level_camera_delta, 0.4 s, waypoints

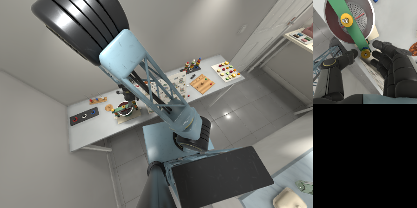R -200 799 429, 0 100 1, 11 -1 99, 38, tips 0 -31 176, 30 28 178, 0 30 178, -30 29 178. Base. Camera 983, 0 89 45, 100 0 0

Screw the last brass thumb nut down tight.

R502500501499396500499t500500500i500500500m500500500r500500500 B500500500
